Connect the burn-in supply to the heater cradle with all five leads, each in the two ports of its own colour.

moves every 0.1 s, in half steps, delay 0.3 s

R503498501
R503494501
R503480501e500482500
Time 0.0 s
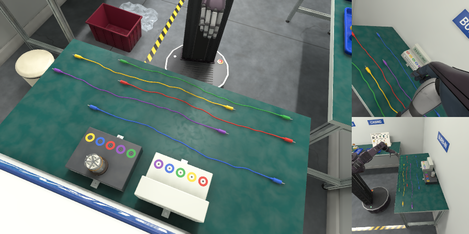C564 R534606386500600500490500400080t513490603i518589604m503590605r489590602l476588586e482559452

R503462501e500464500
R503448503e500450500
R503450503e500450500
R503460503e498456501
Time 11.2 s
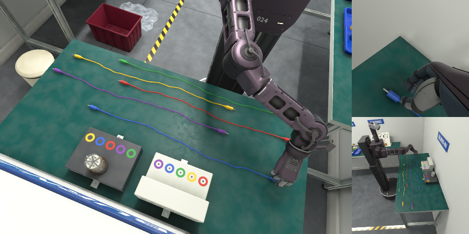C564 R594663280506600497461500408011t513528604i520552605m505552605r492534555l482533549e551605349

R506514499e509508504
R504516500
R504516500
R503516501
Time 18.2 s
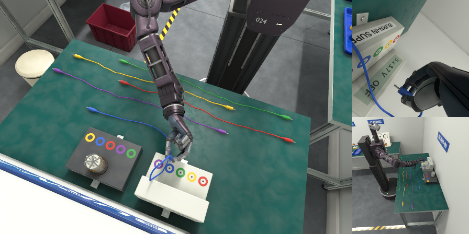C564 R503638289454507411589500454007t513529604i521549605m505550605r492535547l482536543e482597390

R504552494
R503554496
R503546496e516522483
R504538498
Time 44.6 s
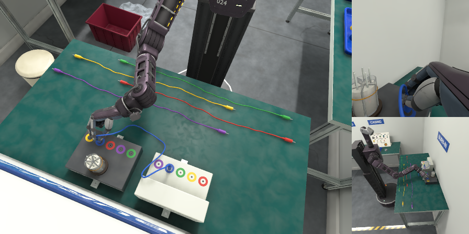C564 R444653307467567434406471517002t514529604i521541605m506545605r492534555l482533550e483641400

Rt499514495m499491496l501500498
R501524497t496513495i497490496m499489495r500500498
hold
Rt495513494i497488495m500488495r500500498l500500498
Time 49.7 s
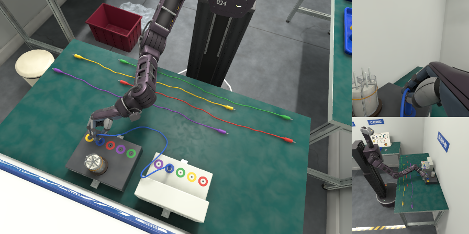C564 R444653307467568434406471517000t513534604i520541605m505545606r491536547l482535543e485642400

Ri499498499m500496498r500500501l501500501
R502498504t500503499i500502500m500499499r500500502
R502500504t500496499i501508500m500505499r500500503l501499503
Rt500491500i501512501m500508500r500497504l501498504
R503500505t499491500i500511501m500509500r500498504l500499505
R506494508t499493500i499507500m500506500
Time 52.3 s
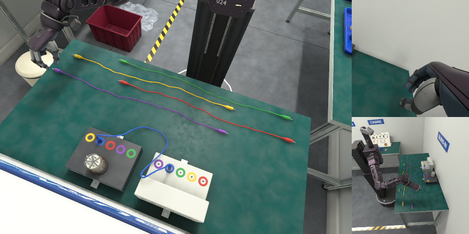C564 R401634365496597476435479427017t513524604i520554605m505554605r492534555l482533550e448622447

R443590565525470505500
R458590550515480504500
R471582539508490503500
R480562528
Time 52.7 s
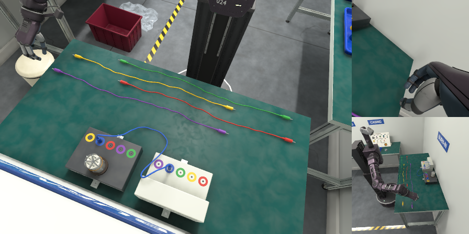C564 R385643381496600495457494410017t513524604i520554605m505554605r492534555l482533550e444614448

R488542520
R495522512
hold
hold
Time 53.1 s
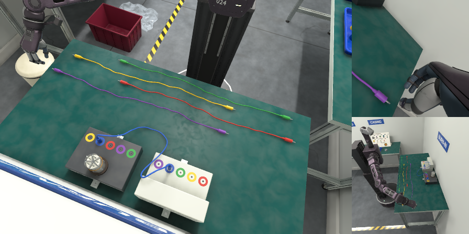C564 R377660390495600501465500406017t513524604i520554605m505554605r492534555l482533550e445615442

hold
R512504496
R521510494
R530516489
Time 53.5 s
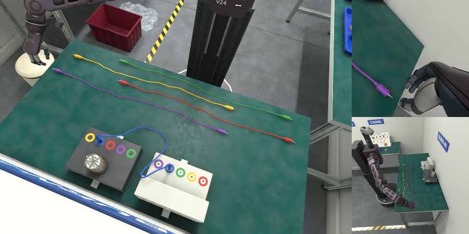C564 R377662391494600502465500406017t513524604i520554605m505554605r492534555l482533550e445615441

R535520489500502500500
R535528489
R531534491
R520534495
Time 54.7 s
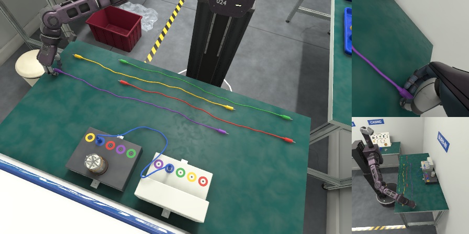C564 R385673388494600502464500407017t513524604i520554605m505554605r492534555l482533550e448624446

Re490482507
Re485474510
Rt500503500i500496500m500496500e487474509
R503506501t500505500i500494500m500495500
Ri500494500m500495500
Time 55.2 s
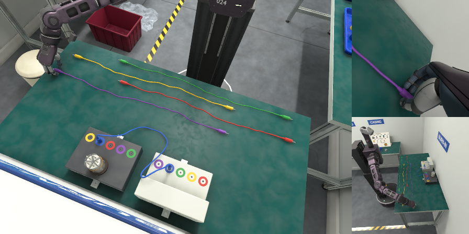C564 R385673388493600502464500407017t513524604i520554605m505554605r492534555l482533550e448622447

Rt500504500i500493499m500494500
R505508502t500499500i499491499m500499500
Rt500504499i499495499m500498499
Rt501514495i498493497m500494496r500500499l500500499
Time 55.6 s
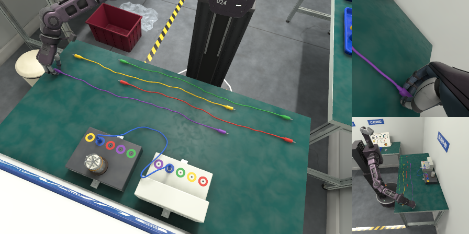C564 R384673388493600502464499407011t513527605i520551606m505550606r492534555l482533550e446619449

Rt502523491i498490495m499490495r500500497l500500498
Rt503525489i497487494m499489494l501500498
Rt503524490l501500498
Rr500500498l501500498
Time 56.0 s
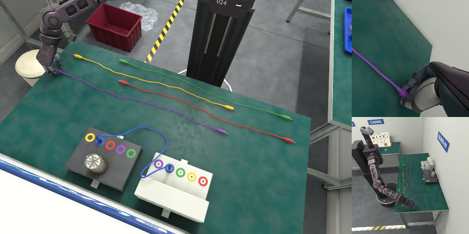C564 R384673387493600501464499407009t512527605i520549606m506549605r492534555l482533550e446619449

Rr500500498
Rr500500498l500500498
R504498503
R504484503502500499500t504523490r500500498l500500498
R504460500
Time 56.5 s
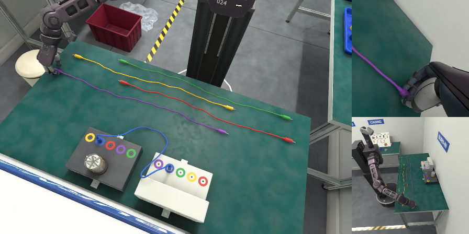C564 R385673388493600502464499407007t512529604i520549606m505548605r492534551l483533547e446619449

R508434498
R521412494r500501498l500501499
R535396489497502499500e483432542
R553396471484512490500e493444548
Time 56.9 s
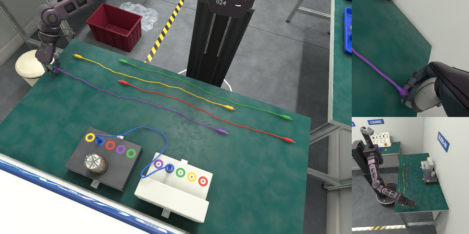C564 R385669388494600502464500407007t512529604i520549606m505548605r492534549l482533545e446617450

R568408452466524481500
R577432434453534474500
R578450425448538472500r499501499l500501499
R580466415445540472500
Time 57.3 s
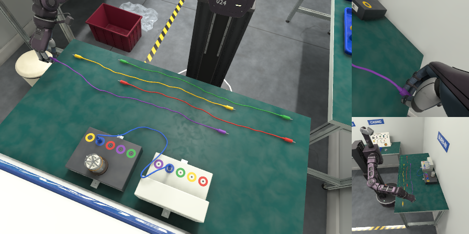C564 R392650384497600497460496409007t512529604i520549606m505548605r492535548l482534544e443606458

R582476409445538472500
R585480406447538471500
R583480407448538472500
R585480406448538472500
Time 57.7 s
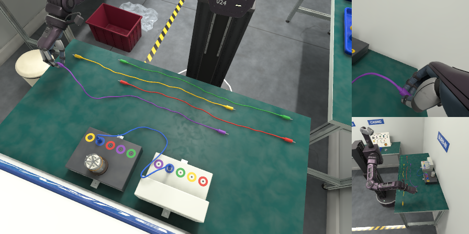C564 R407641368508593464437477426007t512529604i520549606m505548605r491535547l482535543e446612462

R585480406446538473500
R585480406446538473500
R585482406448540472500
R586482405448540472500
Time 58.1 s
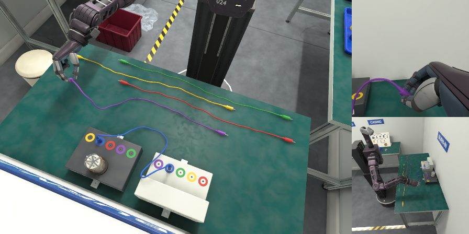C564 R424636347510570429415470458007t512529604i520549606m505548605r491535547l482535543e457637450

R587484402448540472500e662564364
R586486403449538474500e653532378
R586488405449538474500e638506392
R587502407452536475500e625490406
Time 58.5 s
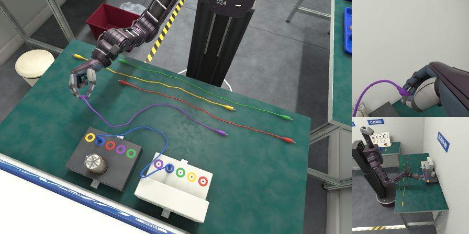C564 R438632331501544410404476487007t512529604i520549606m505548605r491535547l482535543e476653431

R586524408458534479500e604478421
R570546426471522488500e557480449
R552558447484510495500e509488478
R529556472e480496496
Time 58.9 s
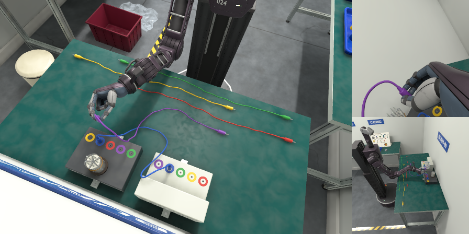C564 R453630312483515403401494516007t512529604i520549606m505548605r491535547l482535543e503656409

R513546487e480498501
R506526495
hold
R503500501
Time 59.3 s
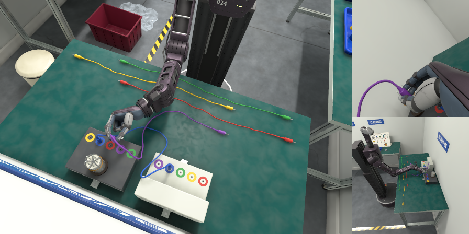C564 R462640302477506403403500523007t512529604i520549606m505548605r491535547l482535543e509653403

hold
hold
hold
hold
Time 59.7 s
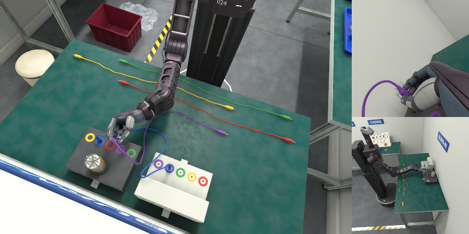C564 R462643302477506403403500523007t512529604i520549606m505548605r491535547l482535543e508653403

R503500501
R501512502503500501500
R502528504507500501500
R502542504508500503500
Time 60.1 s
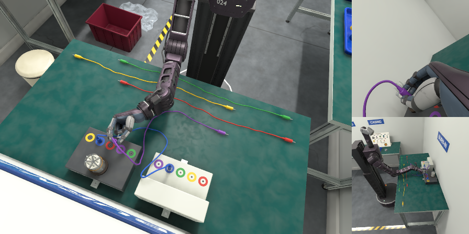C564 R462643302477506403403500523007t512529604i520549606m505548605r491535547l482535543e508653403

R502546504508500503500
R502540504
R504530503503500501500
R503522501
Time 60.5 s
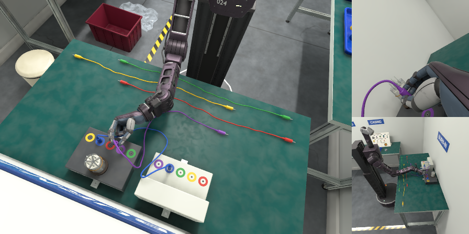C564 R462649302477510403403498523007t512529604i520549606m505548605r491535547l482535543e508653404

R503516501
R503510501
R503508501
R503508501
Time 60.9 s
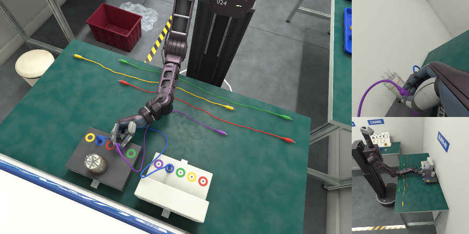C564 R462655302477511403403497523007t512529604i520549606m505548605r491535547l482535543e508654404

R500506500
hold
hold
R503502501
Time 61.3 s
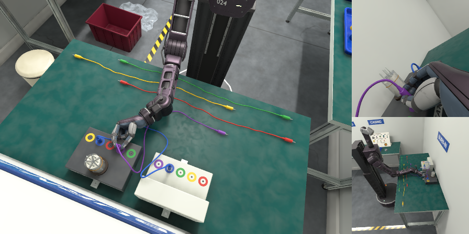C564 R462657302477511403403497523007t513529604i520549606m505548605r491535547l482535543e507654404

hold
hold
R502502499516500496500
R502502499532502493500
R503506501538502492500
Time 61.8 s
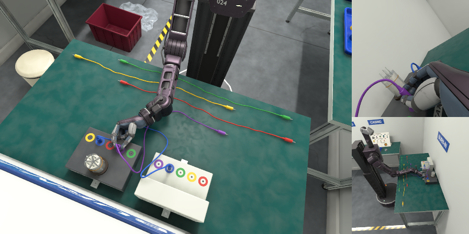C564 R462657302477511403403497523007t513529604i520549606m505548605r491535547l482535543e507654404

R504510503534500492500e498494492
R504510503521500494500e489496496
R503508501512500496500
hold
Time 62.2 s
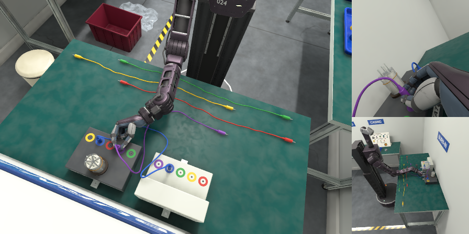C564 R462657302476526406403497524006t514529604i520549606m505548605r491535547l482535543e509653403

hold
R503502501i498486494m499490495r500501500
R503496501503500501500t500516494i499490496m499494497r500500501l500500501e489500501
R502492499511500504500t499505498i499499498m500501499r500499505l500499503e480494496
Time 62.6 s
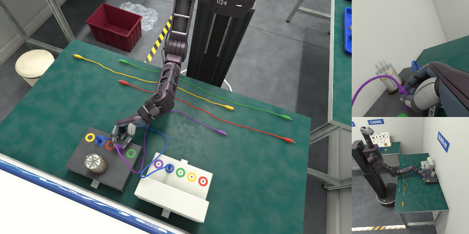C564 R462658303477535409403497523006t515529604i520549606m505547604r491535547l482535543e508652402

R503484496520500508500t498496501i499504500m500506501l501498505e473488491
R503476496530502512500t498495500i499505500m501507501r500499507l501498506e481482480
R504470494538502514500i500504500m501507501
R504470494542502517500r500499503
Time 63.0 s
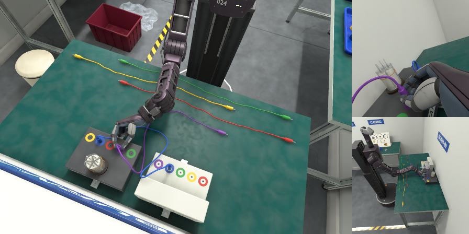C564 R462658303477538410403496523007t514529604i521549605m505547604r491535548l481535544e506652402

R505472493542500517500i500501500r500500501
R504478496538500512500
R503480496530502510500m500499500
R504486498519502506500i500499500
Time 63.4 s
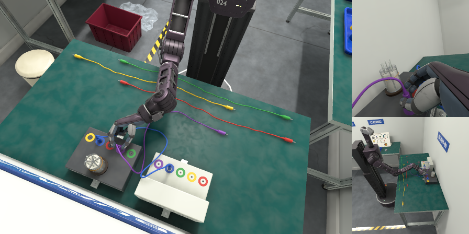C564 R462653302471557423404480521018t512524604i520554605m506555605r491534555l482533550e504647396

hold
hold
Rt500501500
hold
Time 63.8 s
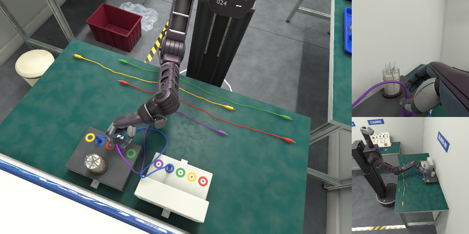C564 R462651301467567434406471518018t512524604i520554605m506555605r491534555l482533550e504644392

R503500501t500504500i500495500m500495500
R503502501
Rt500503500i500495500
R501502502t500503500i500495500m499495500
Rt500503500i500495500m500495500
Rt500503500i500494500m500495500
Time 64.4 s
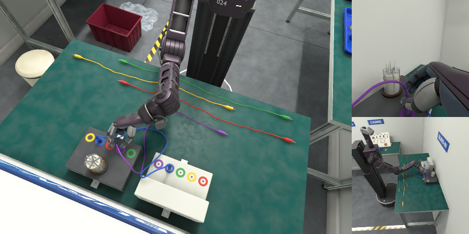C564 R462651301467568435406471517011t513527604i520550605m506551605r491534555l482533550e504644392

Rt500503500i500494499m500495500
R503500501t500499500i500493499m500495500
R503504501i499494498m500495500
R502510499t500502499i499497499m500499499
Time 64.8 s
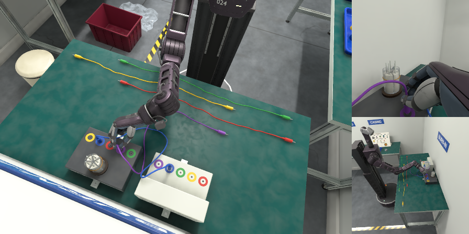C564 R462651301467568435406471517003t513530604i520546606m506546605r491534555l482533550e504644392

R504518498t501512497i497496499m499496498r500500499l500500499
R503526496t501520493i497493497m499493495r500500497l500500498
R503532496t502524490i496489495m499489494l501500498
R503540496l501500498
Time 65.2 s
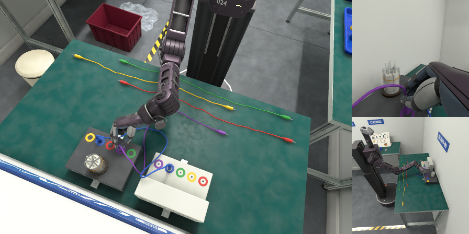C564 R462652301467568434406471518001t513528604i521542605m506542605r491534555l482533550e504644392

R504542498t501521491r500500498l501501498
R503536496r500500498
Rr500500498l500500498
hold
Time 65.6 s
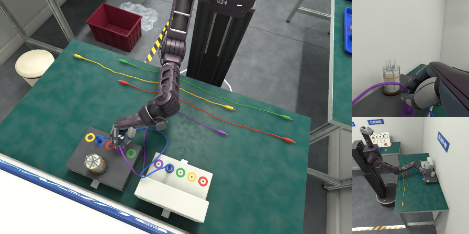C564 R462654301466567434406470518000t515533604i520544606m501544605r491534553l483533548e504644392

Rt499518492r500500498l500500498
hold
R502524495t499516493m504489494r500501498l500501498
R500510496t498512495i498488495m504491495r500501498
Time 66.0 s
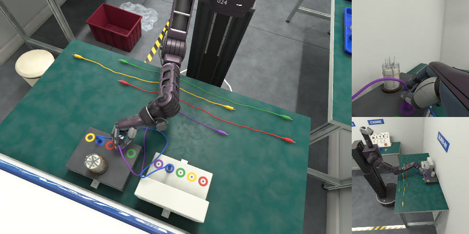C564 R463655301466567434406470518000t517535603i520545606m501545606r492534551l482533546e504644393

R499496498t497509497i498490496m503491496
R500484496t495508497m499491496r500501499l500501499
R503480496t495507497i497493497m499493497r500501499
R503478496t495508498i498494498
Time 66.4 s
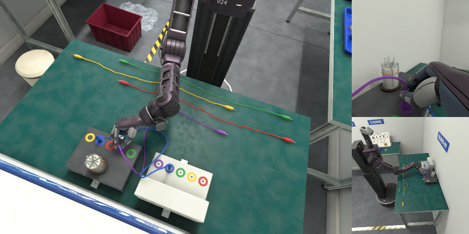C564 R462655302466568435406471518000t519534603i522545606m506545606r492535548l482534543e504644393

R504484500t498507498i499496499m499496498
Rt499505499i499498500m500497499r500500501l500500501
Rr500500502l501499502
Rm500497499r500499503
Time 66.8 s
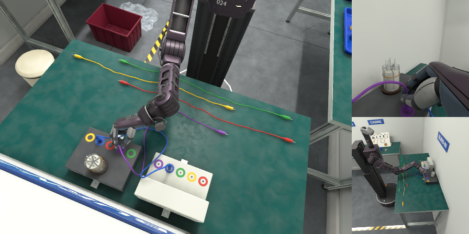C564 R462653301467568435406471517000t513530604i520541605m505543605r492536547l482535543e504644393

Ri499497499l501499502
hold
hold
R503498501i500498500m500498499r500500501l500500501
R503500501t500501499i500504500m500503499r500500502
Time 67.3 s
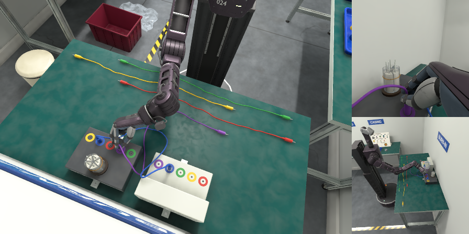C564 R462652301467568435406471517000t513530605i520541605m505543606r492535550l482534545e504644392

Rt500497500i500511501m500509500l500500501
R504500503t500495500i501512500m500510500l500500501
R506492508t500495500i500513499m500509500r500500502l500500501
R507484514t500497500i500506499m500504500l500500501
R512472523l500500501
R516460532r500500502l500500501
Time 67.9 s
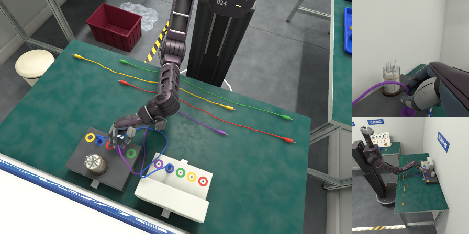C564 R462652301467568434406471517009t513528605i520548606m506550605r492535552l482534546e504644392

R522440538l500500501
R522426543l500500501e518512509
R517420538r500499501l500500501e526504498
R514422531e536496491
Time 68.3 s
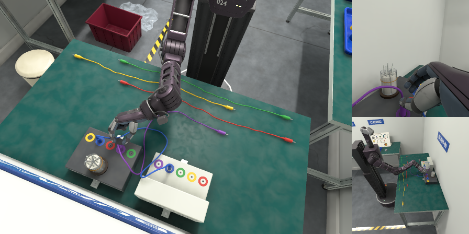C564 R464648305467568435406471517017t513525605i520554605m506554605r492534554l482534548e505646395

R511436521l501499501e538492486
R509450518e534492487
R505472511e521496492
Re510496497
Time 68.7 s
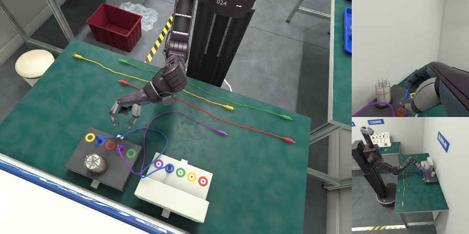C564 R467634312467568434406471517017t513524605i520554605m506554605r492534555l482534549e509647395

hold
hold
hold
hold
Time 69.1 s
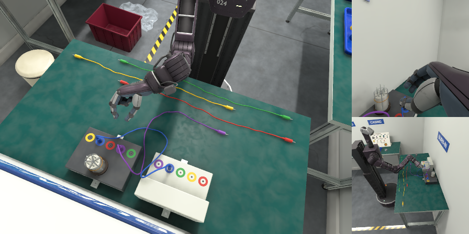C564 R468627314467568435406471517017t513524605i520554605m506554605r492533556l482533550e514646393

B500501500
B499509500
B496522500
B493538500
B491550500
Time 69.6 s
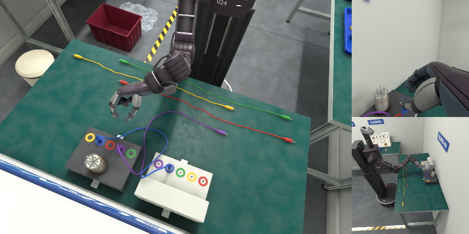C564 R468627314467568435406471517017t513524605i520554605m506554605r492533556l482533550e514646393

B490558500
B489559500
B490554500
B492545500
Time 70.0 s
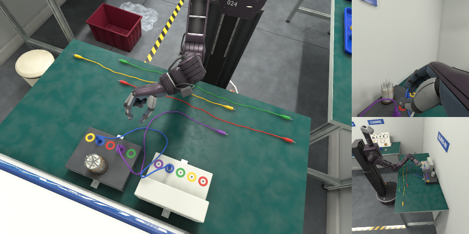C564 R481627313467568435406471517017t513524605i520554605m506554605r492533556l482533550e528646392

B495532500
B497516500
hold
hold
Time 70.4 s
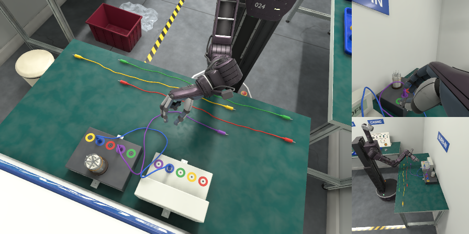C564 R505627312467568435406471517017t513524605i520554605m506554605r492533556l482533550e550646391

hold
hold
hold
hold
